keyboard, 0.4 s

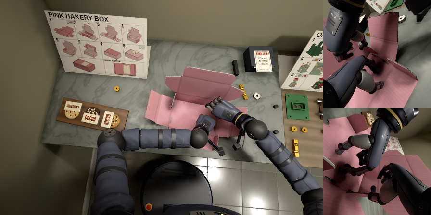R 257 869 243, 1 81 59, -94 -20 28, 15, tips 24 25 108, 18 66 107, 6 44 74, -10 40 66, -21 39 60. L 212 930 146, -3 100 -4, -61 -5 -79, 29, tips 15 -24 124, 23 -67 125, 6 -68 125, -10 -40 66, -21 -39 60. Base. Camera 947, 1 97 26, 100 -1 0

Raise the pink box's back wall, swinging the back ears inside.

R> a3 f6 s11 x1 thumb -5 2 0 L> z4 index 0 -2 0 middle 0 -2 1
